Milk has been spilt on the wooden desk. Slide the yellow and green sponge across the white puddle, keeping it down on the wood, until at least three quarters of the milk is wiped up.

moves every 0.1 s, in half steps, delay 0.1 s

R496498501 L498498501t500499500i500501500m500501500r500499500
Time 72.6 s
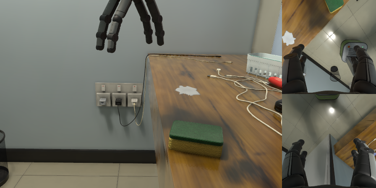C520 R457490250500600500570500571126t518426647i518574647m482574647r482426647e388446281 L494521383500600500430500429126t518574647i518426647m482426647r482574647e422486384

L499500498500502500500t500497501i500504502m500504502r500496502
L502502493502506499500t500493502i500510503m500510503r500490503
R494500500 L510504485502512499500t500500499i500500499m500500499r500500499
L518508476504520501500t500502499i500497498m500497498r500503498
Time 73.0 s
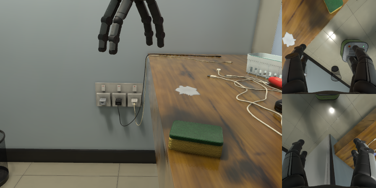C520 R457490250500600500570500571126t518426647i518574647m482574647r482426647e389446281 L495521382500600501428500431121t518569648i518432649m482432649r482568649e422486383

L524514470504526501500i500495498m500495498r500505498
L530518462506532500500
L534520461507534502500
L536520458507536502500
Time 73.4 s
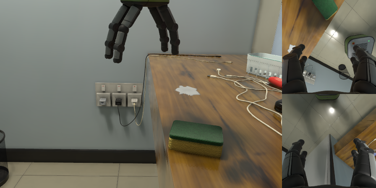C520 R457491250500600500570500571126t518426647i518574647m482574647r482426647e388446281 L501525375499600505415502447126t518573647i518428647m482428647r482572647e428487380

L536520458506536500500
L534520459508536500500
L534520459506536500500
L534520459506536500500
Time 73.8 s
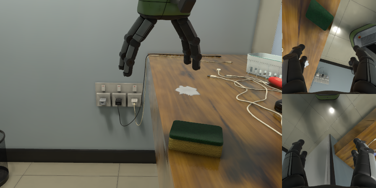C520 R457491250500600500570500571126t518426647i518574647m482574647r482426647e388446281 L509530366499599511404502471126t518573647i518427646m482427646r482573646e436487375

L534520459506538500500e529494472
L534520459506538498500e529490471
L534520459506536498500
L534520459506536500500
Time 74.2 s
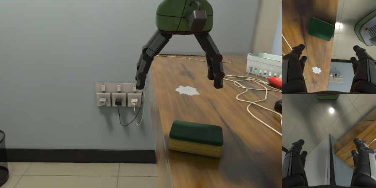C520 R457491250500600500570500571126t518426647i518574647m482574647r482426647e388446281 L517535357501599516400501498126t518573647i518427646m482427646r482573646e442486369

L530516462506532500500
L526514467504528499500
L518510476504522499500
L511506486502514499500
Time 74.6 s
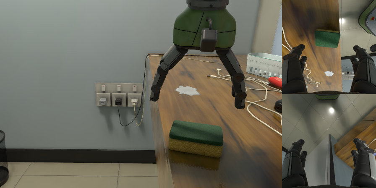C520 R457491250500600500570500571126t518426647i518574647m482574647r482426647e388446281 L524539350504598519402500521126t518573647i518427646m482427646r482573646e448484363

L504502493502508499500
hold
hold
hold
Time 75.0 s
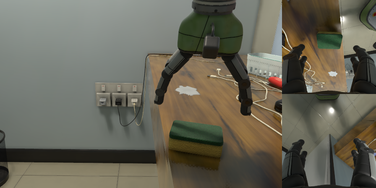C520 R457491250500600500570500571126t518426647i518574647m482574647r482426647e388446281 L526540348505598521403499526126t518573647i518427646m482427646r482573646e449483361

hold
hold
L496496501
L494494502
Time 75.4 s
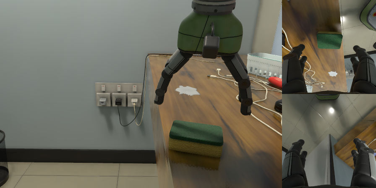C520 R457491250500600500570500571126t518426647i518574647m482574647r482426647e388446281 L526540348505598521403500526126t518573647i518427646m482427646r482573646e449483361

hold
hold
hold
L496506499t500496500i500503500m500503500r500497500
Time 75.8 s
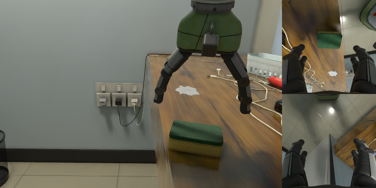C520 R457490250500600500570500571126t518426647i518574647m482574647r482426647e388446281 L526539348505598520403500526126t518573647i518427646m482427646r482573646e449483361

L496516499t500494500i500509500m500509500r500491500
L494532500i500505500m500505500r500495500
L494544500t500497500i500504500m500504500r500496500
L494550500t500498500i500504500m500504500r500496500
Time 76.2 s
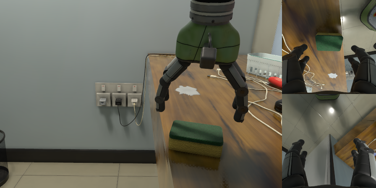C520 R457490250500600500570500571126t518426647i518574647m482574647r482426647e388446281 L525544348505598521403499526117t518567647i518434647m482434647r482566647e449485361

L496546499t500498500
L496542501t500497500i500502500m500502500r500498500
L496534501i500503501m500503501r500497501
L496526501499502498500t500493502i500512502m500512502r500488502
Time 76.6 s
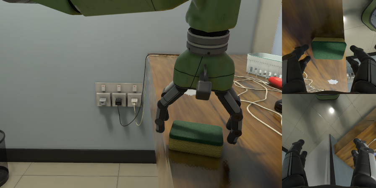C520 R457491250500600500570500571126t518426647i518574647m482574647r482426647e388446281 L525555348505598521403499526109t518563647i518438647m482438647r482562647e449490361

L498518501t500501500i500501500m500501500r500499500
L496508501t500501499i500496499m500496499r500504499
L496502501t500502499
hold
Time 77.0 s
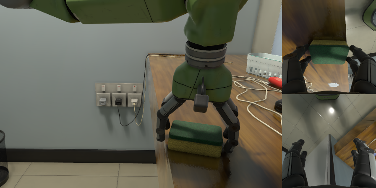C520 R457491250500600500570500571126t518426647i518574647m482574647r482426647e388446281 L525558348505598520404500526106t518562647i518440647m482440647r482560647e448492361

hold
Lt500494500i500502500m500502500r500498500
Lt500489500i500508500m500508500r500492500
Lt500489500i500511500m500511500r500489500
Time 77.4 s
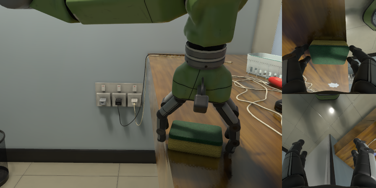C520 R457491250500600500570500571126t518426647i518574647m482574647r482426647e388446281 L525558348506598520404500527103t518559647i518439647m482439647r482561647e448492361

Lt500501500i500501500m500501500r500499500
Lt500498501i500506501m500506501r500495501
Lt500496501i500508501m500507501r500493501
Lt500495500
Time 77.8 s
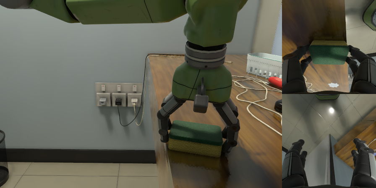C520 R457490250500600500570500571126t518426647i518574647m482574647r482426647e388446281 L525558348506598520404500527091t518554647i518446647m482446647r482554647e448492361

L499498511t500495500i500507500m500507500r500493500
L503502524500502500500t500495500i500507500m500507500r500493500
L509502545500506500500t500495500m500507500r500493500
L512500563500510500500t500494500i500507500m500507500r500493500
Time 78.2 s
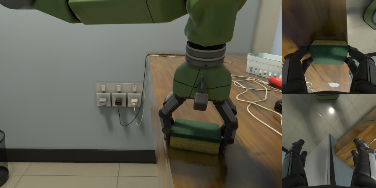C520 R457491250500600500570500571126t518426647i518574647m482574647r482426647e388446281 L526559351506598520404500528083t518550647i518451647m482451647r482549647e449492363

L516500575500512500500t500494499i500508499m500507499r500493499
L517500578500512500500t500494499m500507499r500492499e510498535
L517498578500510500500r500494500e510494535
L516498576499510498500i500505500m500504500r500496500e510494535
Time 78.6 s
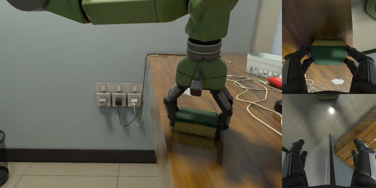C520 R457490250500600500570500571126t518426647i518574647m482574647r482426647e388446281 L530559367507598519406499535076t518546646i518454647m482454647r482545647e450493370

L516498576499512498500i500504500e512496534
L516496576502512499500t500497500i500503500m500503500r500497500e514494533
L516496576502510499500m500502500r500498500e516492533
L516498576500510500500t500498500i500502500e517488535
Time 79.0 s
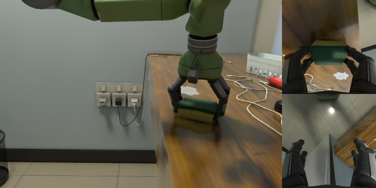C520 R457491250500600500570500571126t518426647i518574647m482574647r482426647e388446281 L534559383509598519410500543077t518546646i518454647m482454647r482546647e451492377

L514498575500510500500m500502500r500498500e517484535
L513496573499510498500r500498500e514484533
L508498569499508498500i500503500
L502498564r500498500
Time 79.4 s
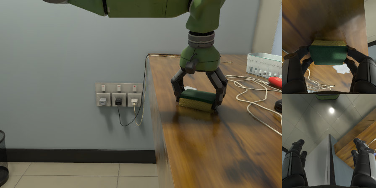C520 R457490250500600500570500571126t518426647i518574647m482574647r482426647e388446281 L538559399510598518413500549079t518547646i518452647m482452646r482547647e454489385

L494498558502502499500t500498500m500503500
L493496552
L492498550i500503500
L490498551m500503500
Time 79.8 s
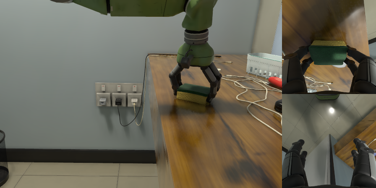C520 R457491250500600500570500571126t518426647i518574647m482574647r482426647e388446281 L538559411511598518414500551079t518547646i518452646m482452646r482547647e454489391

L490498551
L490498551
L492498550
L492498550
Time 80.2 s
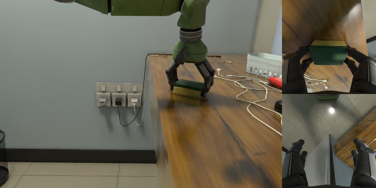C520 R457490250500600500570500571126t518426647i518574647m482574647r482426647e388446281 L536559422511598518414500551080t518547646i518451646m482452646r482547647e454489396

L490498551
L490496551
L492496550
L492498550
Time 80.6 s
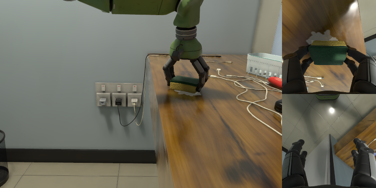C520 R457491250500600500570500571126t518426647i518574647m482574647r482426647e388446281 L535559433511598518414500551080t518547646i518451646m482452646r482547647e454488402

L491498548
L490498551
L490496551
L490496549
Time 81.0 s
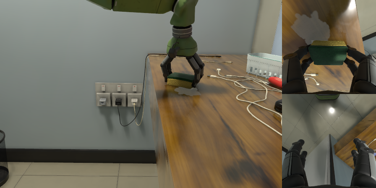C520 R457491250500600500570500571126t518426647i518574647m482574647r482426647e388446281 L534559444510598518414500551080t518547646i518451646m482452646r482547647e455485407

L491498538
L492498529
L494496516
hold
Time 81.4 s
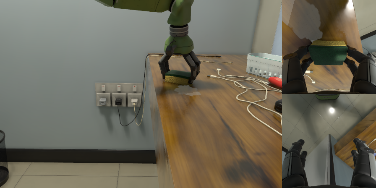C520 R457490250500600500570500571126t518426647i518574647m482574647r482426647e388446281 L533559452510598518414500551080t518547646i518451646m482452646r482547647e456482412

hold
hold
hold
hold
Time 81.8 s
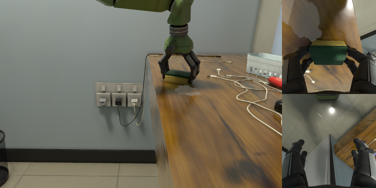C520 R457491250500600500570500571126t518426647i518574647m482574647r482426647e388446281 L533559452510598518414500551080t518547646i518451646m482452646r482547647e456482413

L495498497
hold
hold
hold
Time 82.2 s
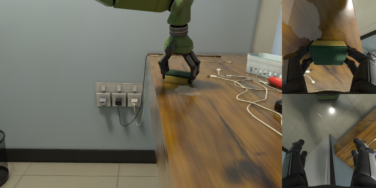C520 R457490250500600500570500571126t518426647i518574647m482574647r482426647e388446281 L533559452511598518414500551080t518547646i518451646m482452646r482548647e456482412

Lt500500501i500502501m500501501r500499501
Lt500507501i500494501m500494501r500507501
Lt500514500i500487500m500486500r500514500
Lt500515500i500486500m500486500r500515500
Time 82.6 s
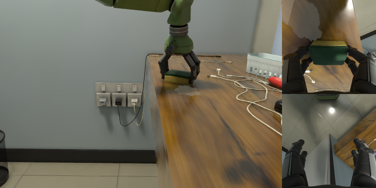C520 R457491250500600500570500571126t518426647i518574647m482574647r482426647e388446281 L533559452511598518414500551089t518552647i518447647m482447647r482553647e456482412

Lt500512499i500489499m500489499r500511499
Li500495499m500495499
hold
Lt500499500
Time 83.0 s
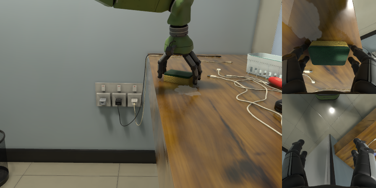C520 R457490250500600500570500571126t518426647i518574647m482574647r482426647e388446281 L533559452511598518414500551116t518566646i518435646m482435646r482565647e456482412

Lt500499500
hold
L496492499
L496482499
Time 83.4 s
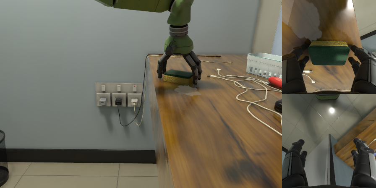C520 R457491250500600500570500571126t518426647i518574647m482574647r482426647e388446281 L533559452511598518414500551115t518566646i518435646m482434646r482566647e456482412

L496462499
L493440498
L484422494
L471412488
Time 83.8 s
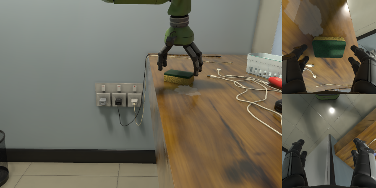C520 R457491250500600500570500571126t518426647i518574647m482574647r482426647e388446281 L533550452511598518414500551115t518566646i518435646m482434646r482566647e454482412

L462412484
L459420483
L466440485
L478460490
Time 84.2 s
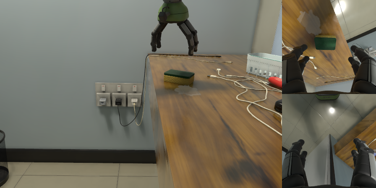C520 R457490250500600500570500571126t518426647i518574647m482574647r482426647e388446281 L526532448512598518414501551115t518566646i518434646m482434646r482566647e448482409

L486480496
hold
L496498499
hold
